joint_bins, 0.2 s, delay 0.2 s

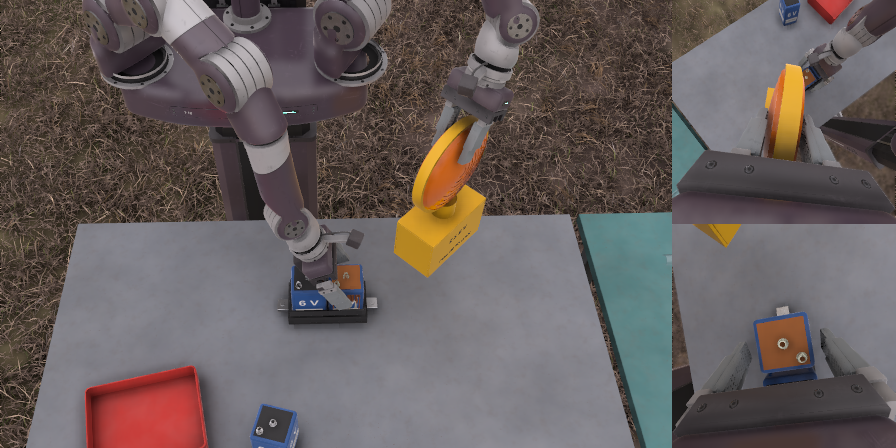R joints -46 53 47 68 111 19 26, 317 171 92, 0 43 -90, 100 1 0, 94. L joints 61 7 11 133 39 43 42, 261 351 397, 32 -31 -90, -71 -71 -1, 44. Torso joints 947. Base. Camera 1066 138 1266, -60 2 -80, 2 100 0

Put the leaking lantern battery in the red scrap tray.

127 130 127 126 128 126 128 146 128 128 128 128 128 128 128 92 128 128 128 128
